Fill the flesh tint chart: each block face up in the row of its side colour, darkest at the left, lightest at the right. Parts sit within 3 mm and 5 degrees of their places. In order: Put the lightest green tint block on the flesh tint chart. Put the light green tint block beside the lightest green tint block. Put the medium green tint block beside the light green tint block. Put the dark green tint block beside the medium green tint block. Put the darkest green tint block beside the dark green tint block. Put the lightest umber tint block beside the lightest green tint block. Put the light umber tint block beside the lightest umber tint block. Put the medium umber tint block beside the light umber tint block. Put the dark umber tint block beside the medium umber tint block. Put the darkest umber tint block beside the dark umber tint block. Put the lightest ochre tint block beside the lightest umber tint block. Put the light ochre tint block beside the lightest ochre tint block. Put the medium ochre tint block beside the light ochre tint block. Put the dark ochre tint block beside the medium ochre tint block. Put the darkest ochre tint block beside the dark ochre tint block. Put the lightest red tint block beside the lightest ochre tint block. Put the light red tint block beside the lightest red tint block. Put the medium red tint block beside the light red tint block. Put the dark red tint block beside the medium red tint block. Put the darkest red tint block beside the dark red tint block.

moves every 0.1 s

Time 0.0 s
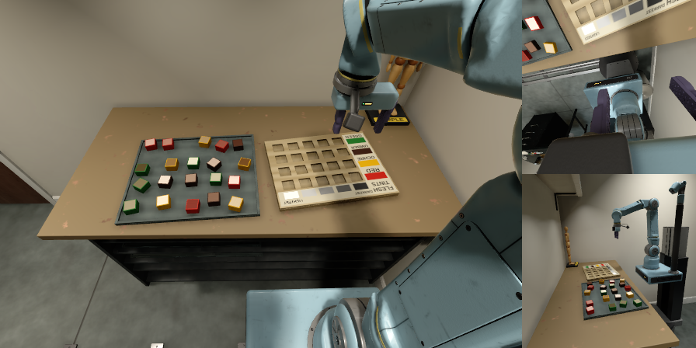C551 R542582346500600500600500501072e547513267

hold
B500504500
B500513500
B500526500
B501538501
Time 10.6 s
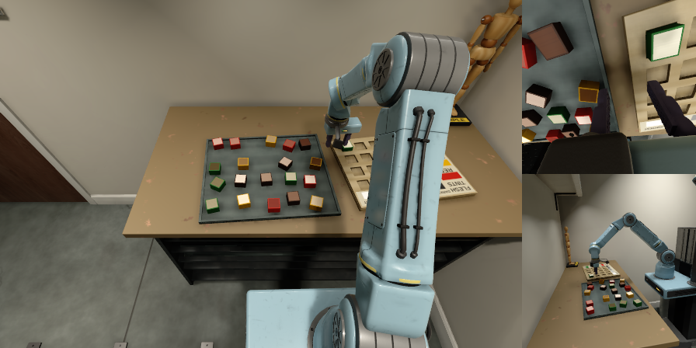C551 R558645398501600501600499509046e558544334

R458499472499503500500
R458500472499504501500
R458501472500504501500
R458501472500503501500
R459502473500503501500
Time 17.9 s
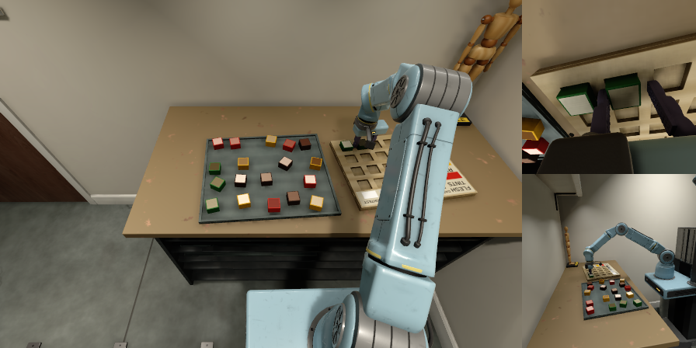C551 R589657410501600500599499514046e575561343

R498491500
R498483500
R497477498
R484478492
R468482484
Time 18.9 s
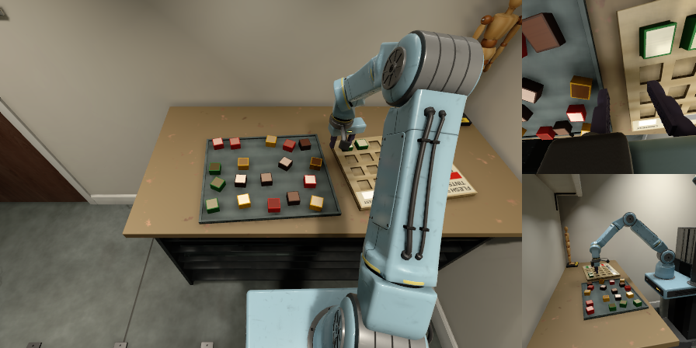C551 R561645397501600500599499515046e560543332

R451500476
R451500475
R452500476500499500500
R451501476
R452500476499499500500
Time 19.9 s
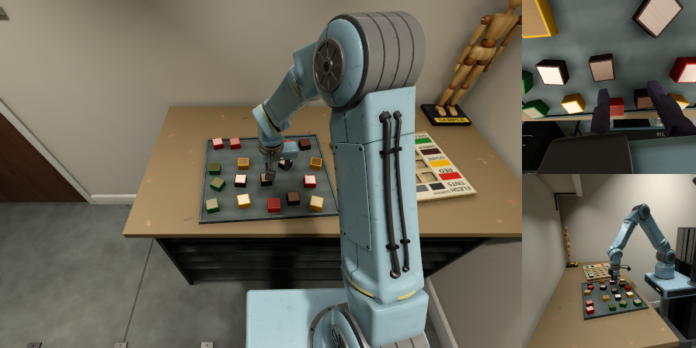C551 R507645370500600500598500518046e531533321

R451499476500499500500
R451500476
R452501476500499500500
R452501476
R452501476500499500500
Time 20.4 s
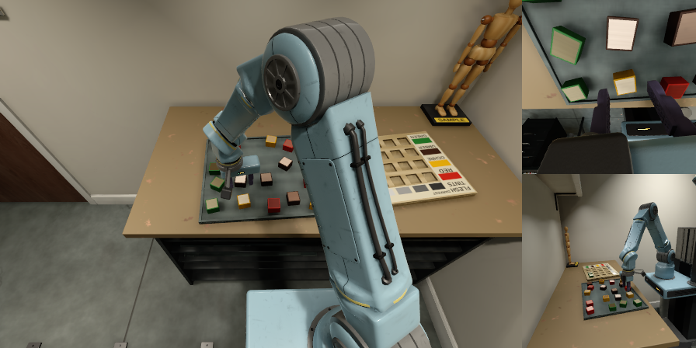C551 R480645357501600500598499519046e516534315

R457503478
R463505481500499501500
R473508486
R482508491
R491505496
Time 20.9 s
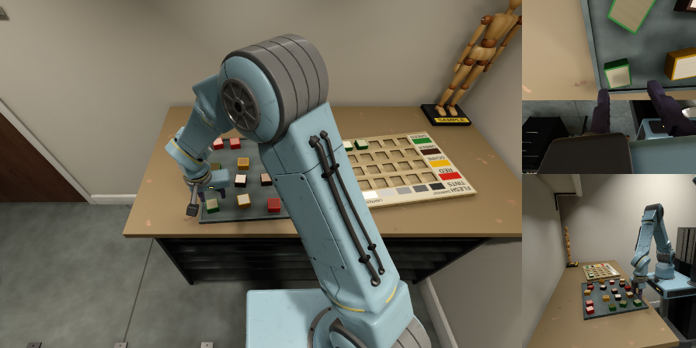C551 R463648348500600501598500521046e505537312

hold
hold
R500509501499498500500
R500518501499496500500
R501520501
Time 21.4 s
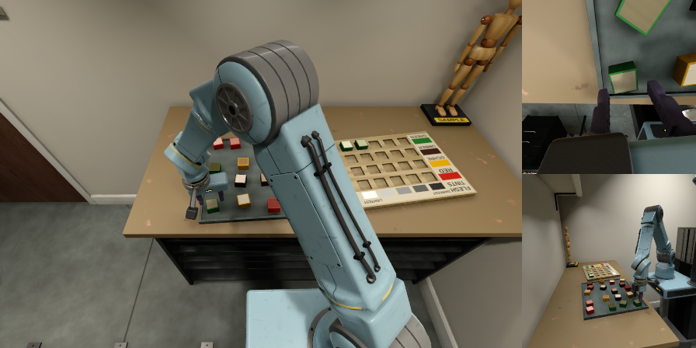C551 R462651348500600500597500523046e503540314

R501516500
R500511500
R500507500
R500503500
hold
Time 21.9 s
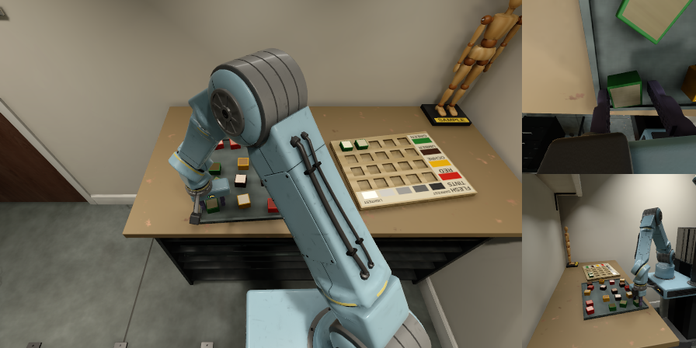C551 R462658348500600500597500524046e501543317

hold
R500500500501500500460
R500500500500500500460
R500500500500500500460
R500500500500500500490
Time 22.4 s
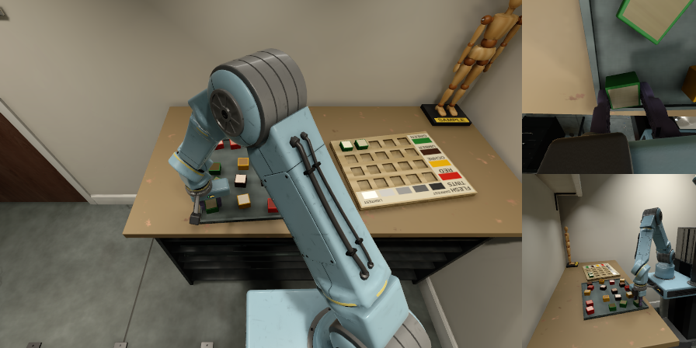C551 R462658348500600500597500524035e501543316

R500500499500500500490
R500500500500500500490
hold
hold
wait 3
R500488500
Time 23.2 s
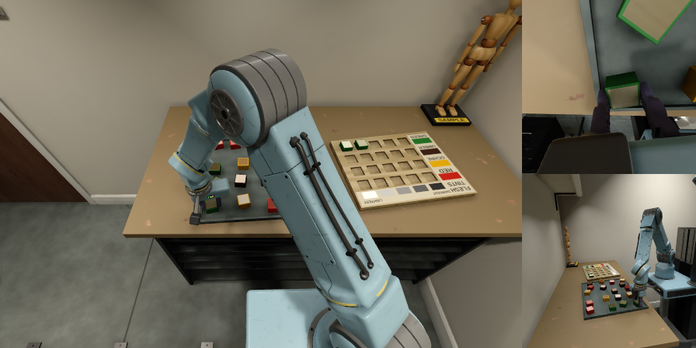C551 R462658348500600500597500524035e501543316

R502477501
R515473507
R530476514
R542483519500501500500
R548491522
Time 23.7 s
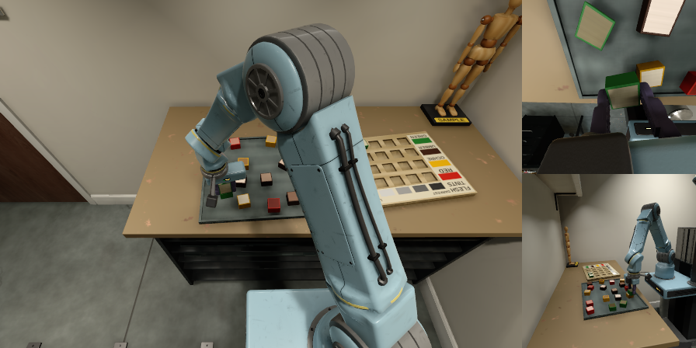C551 R474646353500600500597500524035e512535314

R550496524500501499500
R551498524500501499500
R550499523500502500500
R551500524
R551500524500501499500
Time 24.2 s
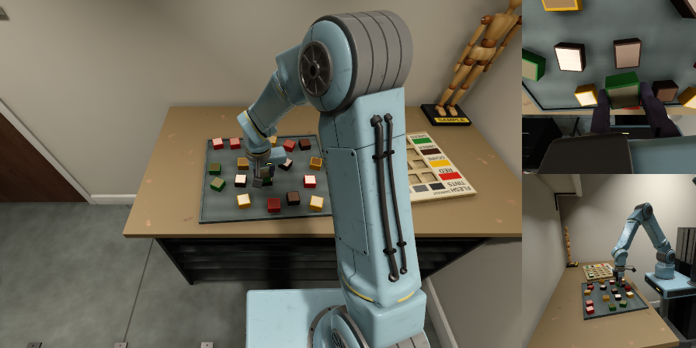C551 R504645367500600500598500521035e528533319

R551499524500501499500
R551499523
R551499524500501500500
R551499524501502500500
R551499524
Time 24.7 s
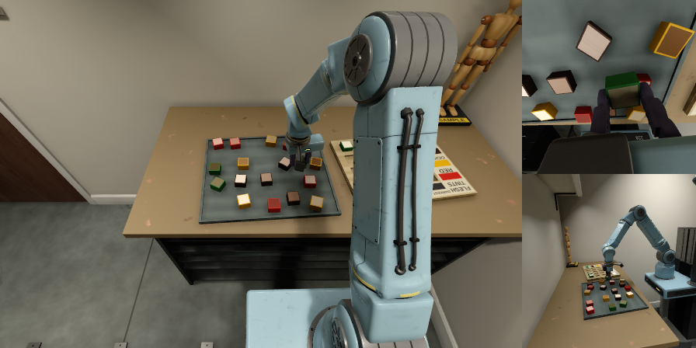C551 R532644380500600500598500519035e543534324

R551499524500501499500e530508510
R551499524500501499500e530510511
R550499523e527510510
R549499523500501500500
R551500524500502500500
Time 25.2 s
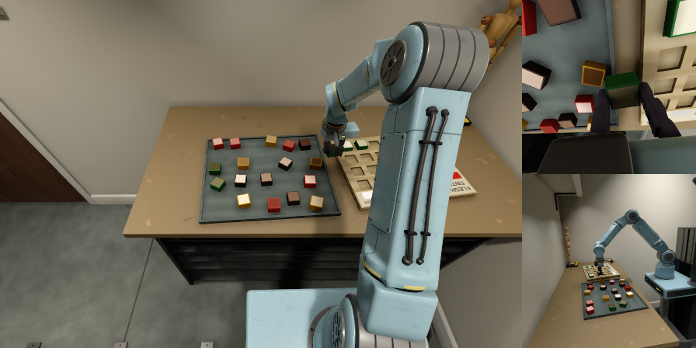C551 R557644391501600500598499518035e558540329

R552500524
R550499523
R549499523501501499500
R551500523
R550502523500502500500
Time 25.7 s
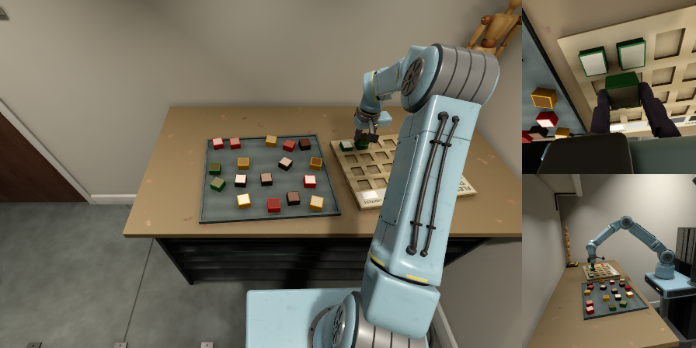C551 R588644405501600500599499515035e572549336

R545506521500502500500
R539510519
R527512513
R516512507
R506507503
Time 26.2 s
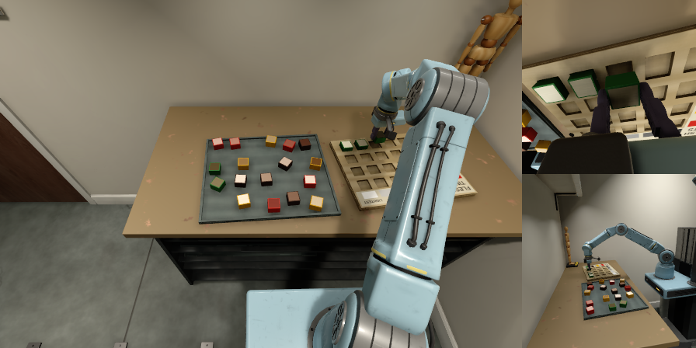C551 R603649412501600500599499514035e581562342

R502503501
hold
hold
R499505500
R499511500500501501500
R500512500
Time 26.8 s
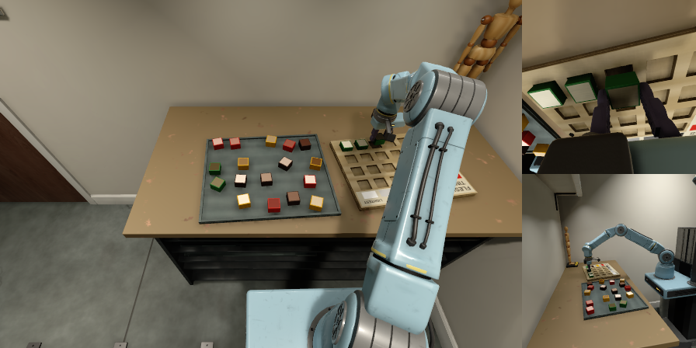C551 R603651413501600500599499514035e582564343

R500510500500500501500
R500508500
R500507500
R500506500
R500506500499500500511
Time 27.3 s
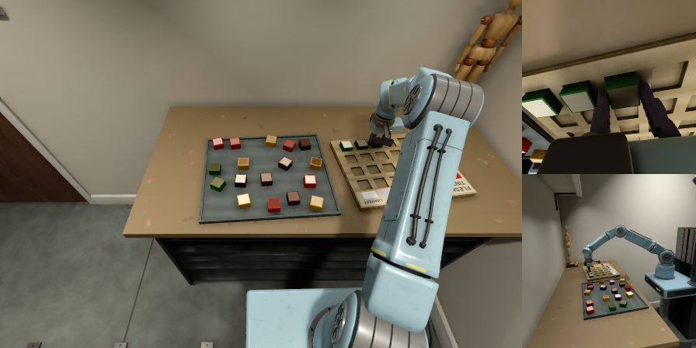C551 R603656413500600500599500513035e583566344

R500503500
R500502500500500500500
hold
hold
hold
R499496500
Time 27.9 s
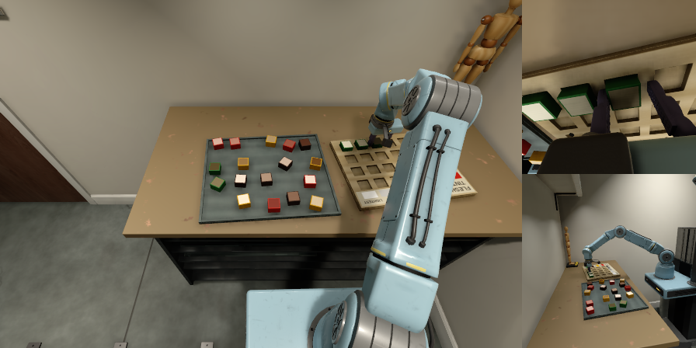C551 R603657413500600500599500513046e583567344

R498491500
R498483500
R496477499
R482476494500501500500
R465481489500503500500
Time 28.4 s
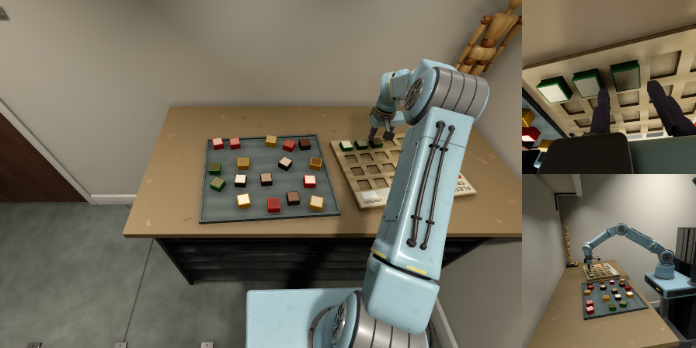C551 R599648411500600500599500513046e580560341

R453488486500505500500
R448494485500506500500
R447498484500507500500
R448500484500507500500
R448500484499507500500
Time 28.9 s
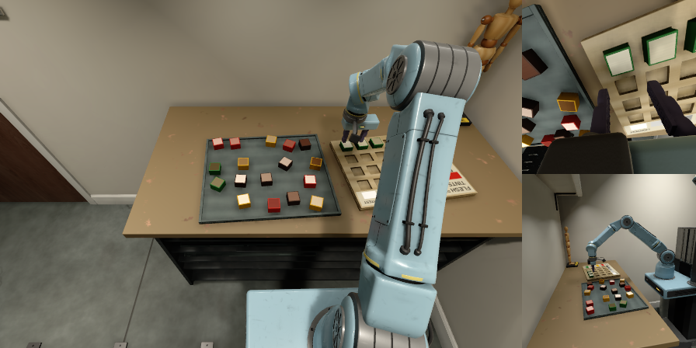C551 R575645404500600501600500502046e564547336

R447500484499506500500
R446500484500506500500
R447500484500507501500
R448500484500507501500
R448500484500507500500
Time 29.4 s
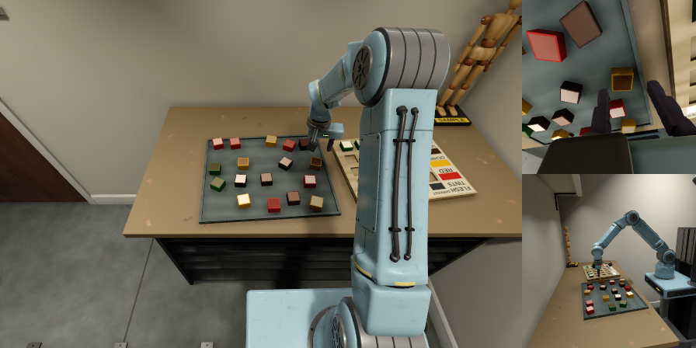C551 R543645395500600500599500488046e548541332

R446500483500506500500
R447500484500506500500
R449500484500507500500
R448500484499507500500
R448500484499506500500
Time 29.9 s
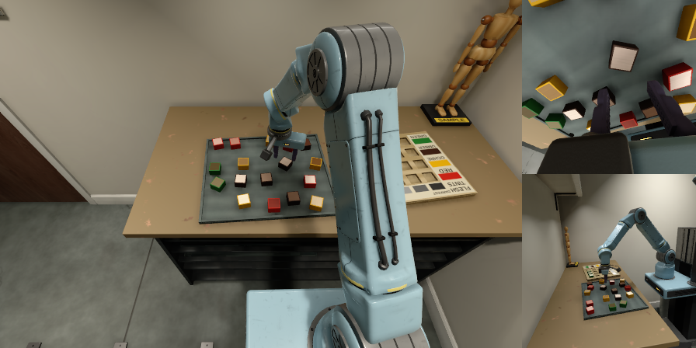C551 R514645386500600500597500475046e531539327

R447500484500507501500
R447501484500507501500e474502492
R446501484500506500500e473504493
R447501484500506500500e470505492
R449501484500507500500e470506491
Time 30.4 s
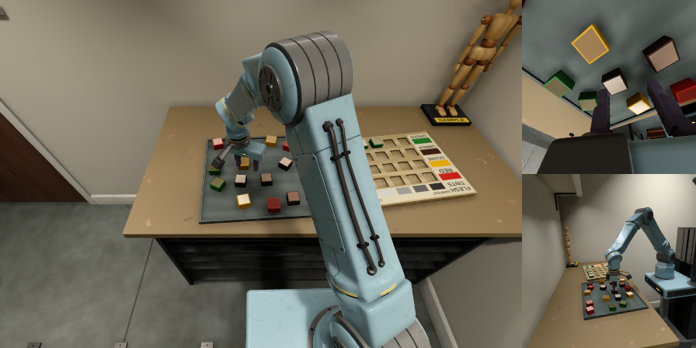C551 R485645378500600500593500463046e515541323

R453503485500507500500
R458505487500506500500
R470507491500505501500
R480508494500503501500
R490505498
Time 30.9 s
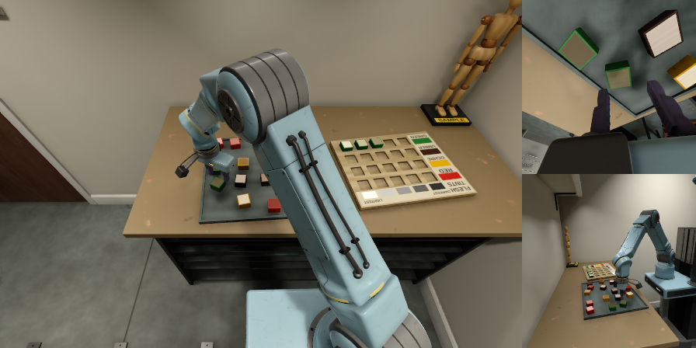C551 R466647372500600500589500454046e502545320

hold
R501500500500500500500
hold
R500502500
R500510501
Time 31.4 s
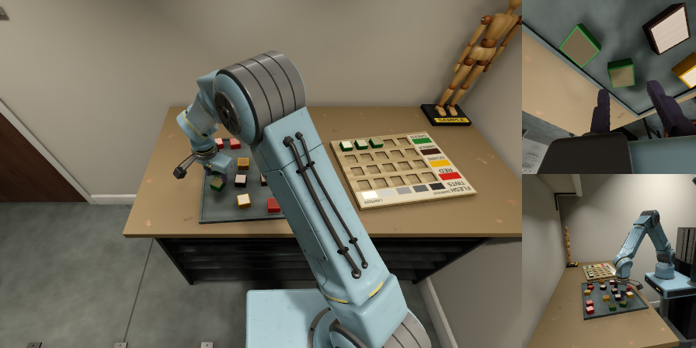C551 R465648372500600500589500454046e502545320

R500518501
R500520500
R500516500
R500512500500501500500
R500507500
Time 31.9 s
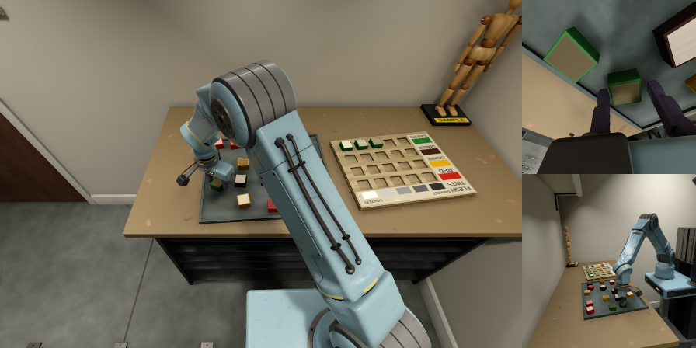C551 R465657372500600500588500453046e499550323

R500503500
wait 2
R500500500500500500460
R500500500500500500460
R500500500500500500460
hold
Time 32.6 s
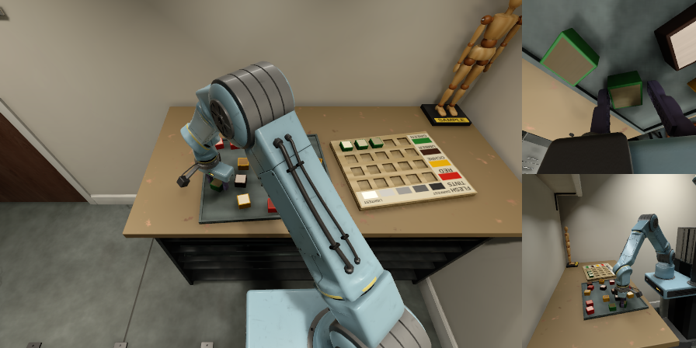C551 R465658372500600500588500453046e499550324

hold
R500500500500500500460
R500500500500500500490
R500500500500500500490
R500500500500500500490
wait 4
R500489500
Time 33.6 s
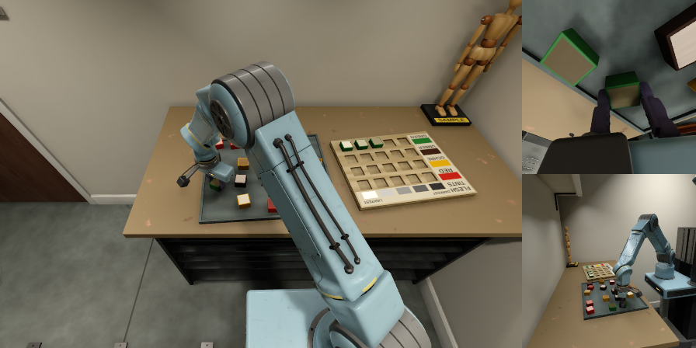C551 R465658372500600500588500453035e499550324

R502478501500499500500
R514473504500498500500
R528476508500498500500
R540482512500496500500
R547489514500495500500
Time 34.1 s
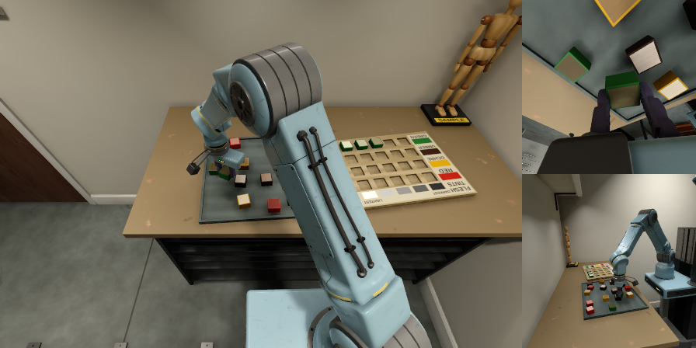C551 R476646375500600500590500457035e509542322

R550496514500494500500
R552498514500494499500
R552499515500494499500
R551499516500494499500
R551500515500495500500
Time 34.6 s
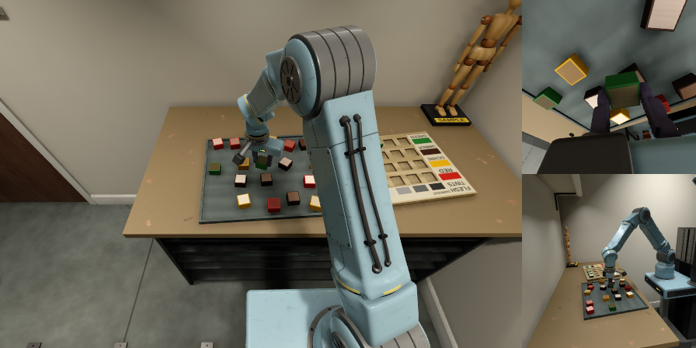C551 R501645382500600500594500466035e525539326

R551499514500495500500
R551499515500494500500
R551499515500494499500
R551499515500494499500
R552499515500494500500
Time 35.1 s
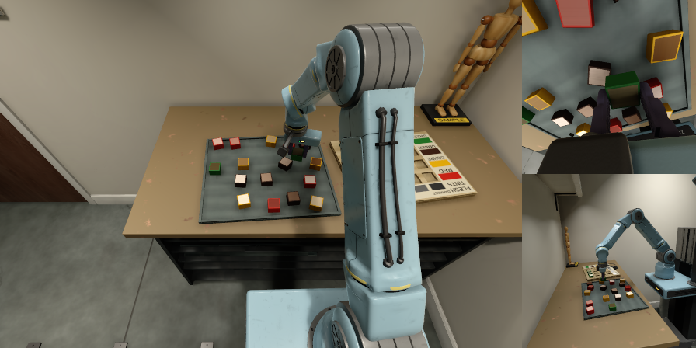C551 R531644390501600500598499478035e541539330

R552500515500495500500
R551499515500495500500
R550499514500494499500
R551499515500494499500
R552499515500494500500
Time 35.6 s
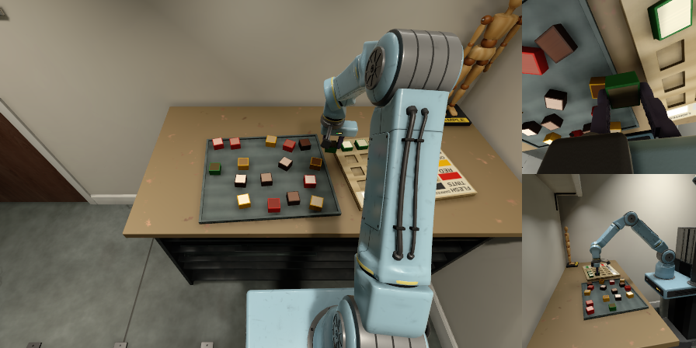C551 R557644398501600500599499488035e556543334

R551499514500495500500
R551499515500495500500
R550500515500494500500
R552500515501494499500
R551499515501494499500
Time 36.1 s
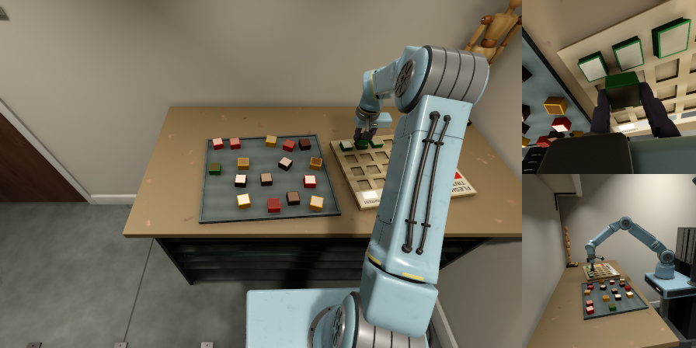C551 R588644406501600500600499500035e572551337

R551500515500494500500
R550503514500494500500
R546507513500495500500
R537509511500495500500
R526512508500496499500
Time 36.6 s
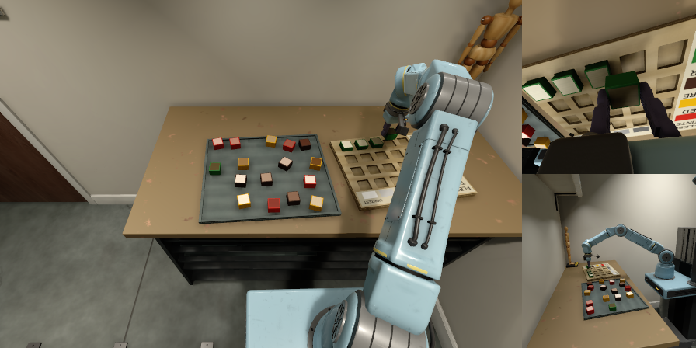C551 R611645413501600500600500510035e586566342

R515512504501497499500
R506507502
R502503501500500500500
R500500500
hold
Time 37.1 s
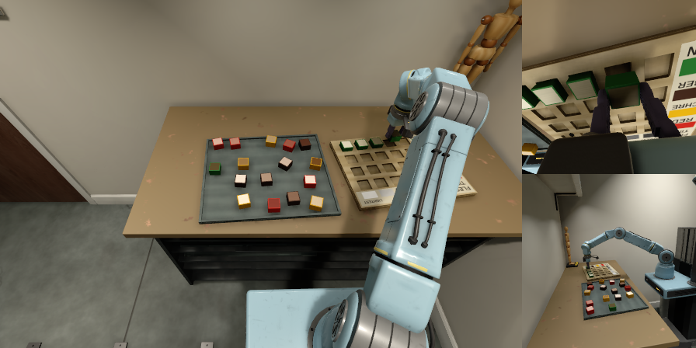C551 R617649414501600500599499513035e588570343

R500501500
R500506500499500501500
R499511500
R500512500499500501500
R500510500
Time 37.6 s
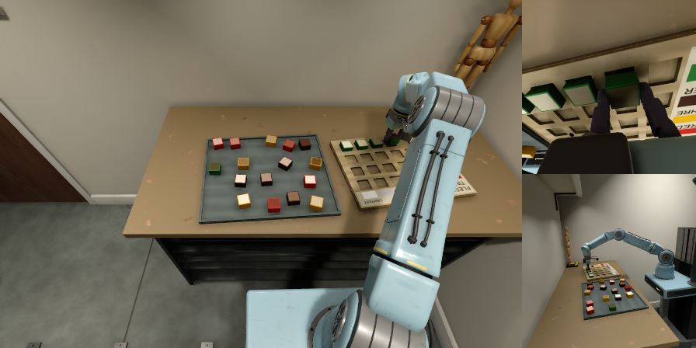C551 R617654414500600499599500513035e589572344

R500509500
R500507500
R500506500
R500505500500500500511
R500503500
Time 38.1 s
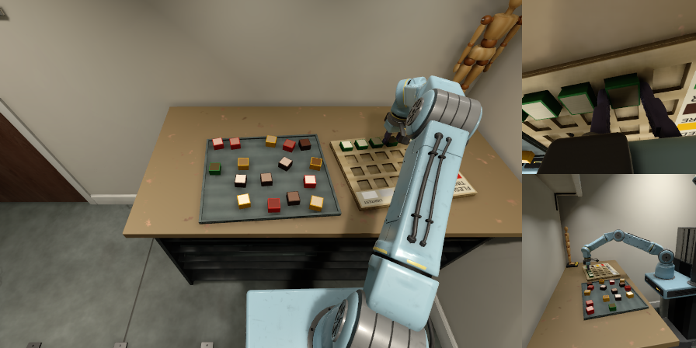C551 R617657414500600499599500513039e589574345

hold
hold
hold
hold
R499496500
R498491500
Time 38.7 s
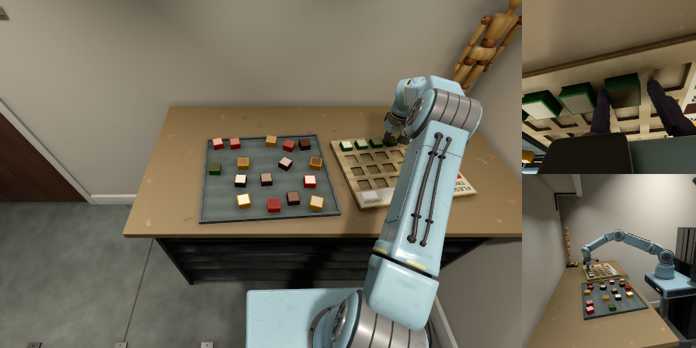C551 R617656414500600499599500513046e589574345

R498482500
R496476499
R480477496
R462482493
R450489491500501500500e477470491
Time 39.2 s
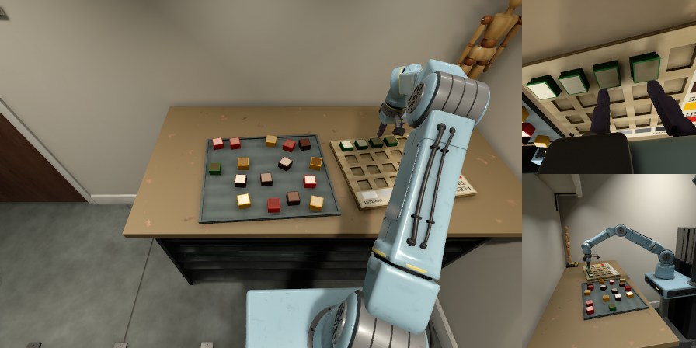C551 R605645412500600499599500513046e583564342

R447494490e476473491
R446498490500501500500
R444499489500501500500
R445500489500501500500
R445500490500501500500
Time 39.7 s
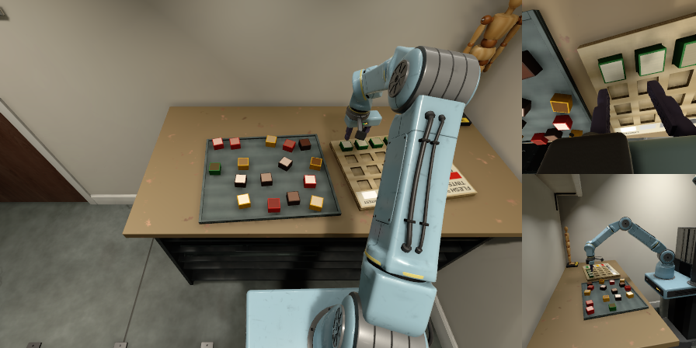C551 R575645407500600499599500511046e569551338

R445500490500502500500
R445501489
R446500489500501500500
R445500489
R445500490500501500500
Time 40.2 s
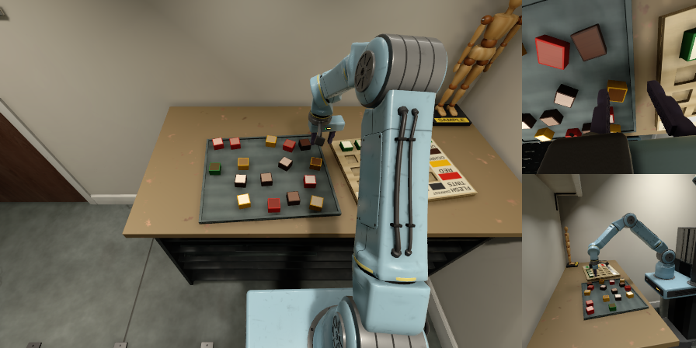C551 R545645401501600500600499508046e552545336

R444501489500502501500
R444500490
R445499490500501500500
R444500489
R445500489500501500500
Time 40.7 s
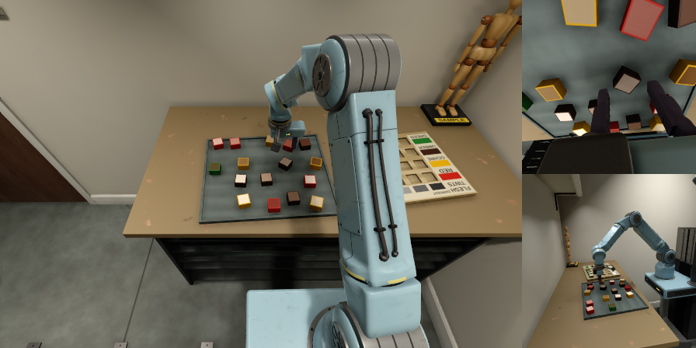C551 R515645395500600500600500506046e536544334

R446500490500502500500
R445500490
R445500489500501501500
R444500489500501501500
R446501489500501500500
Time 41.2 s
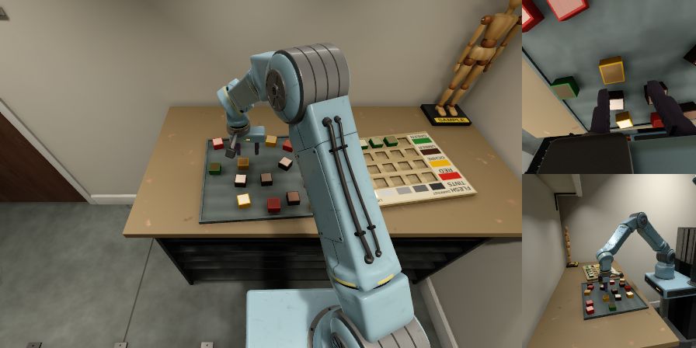C551 R484645390500600500600500503046e519547331

R447502490500501500500
R450504490500501500500
R457506492500501500500
R469507494
R479508496500501501500
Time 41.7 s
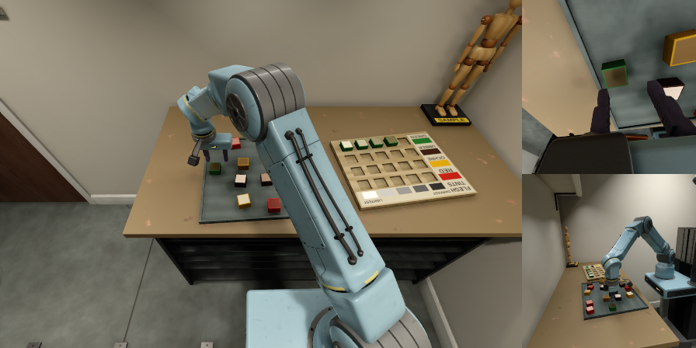C551 R462648386500600500600500501046e504553330

R490505498
R497501500
hold
hold
R500509500
R500518500
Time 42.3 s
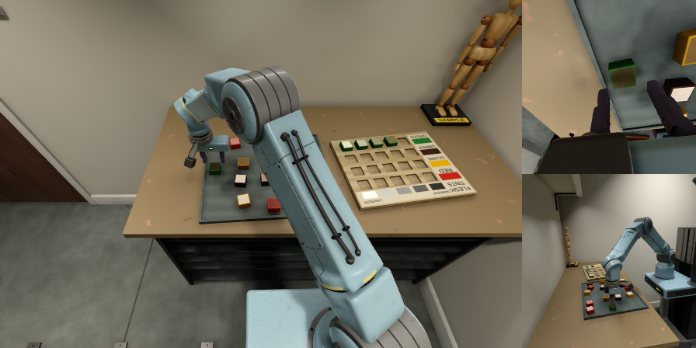C551 R460650386500600500600500501046e502555331

R500521501
R500516500e500509507
R500511500
R501508500
hold
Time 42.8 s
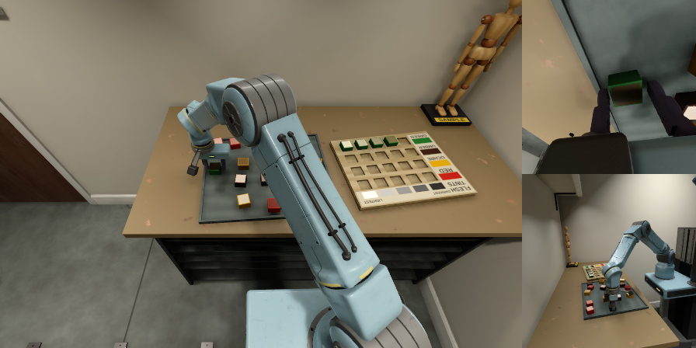C551 R460658386500600500600500501046e502559333

hold
hold
R500500500500500500460
R500500500500500500460
R500500500500500500460
